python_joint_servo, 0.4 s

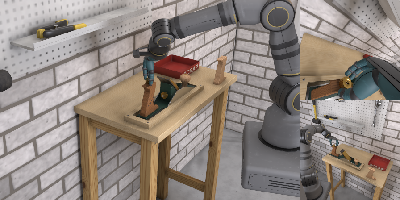R joints -30 13 -25 99 -33 61 86, 501 -34 142, 0 2 -100, 41 -91 -2, 31, tips 13 18 104, 20 61 106, 6 61 105. Torso joints 443. Base. Camera 247 1173 669, 18 -88 -44, -98 -22 3
arm.servo_j([-0.528, 0.234, -0.443, 1.726, -0.574, 1.061, 1.505])
arm.gripper.move(0.031)
arm.move_thumb(0.013, 0.018, 0.104)
arm.move_index(0.020, 0.061, 0.106)
arm.move_middle(0.006, 0.061, 0.105)
torso.move(0.443)
base.move(0.000, 0.000, 0.000)

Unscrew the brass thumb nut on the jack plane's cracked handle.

arm.servo_j([-0.438, 0.707, -0.553, 1.097, -0.194, 1.775, 2.118])
arm.move_thumb(0.013, 0.017, 0.104)
arm.move_middle(0.006, 0.062, 0.105)
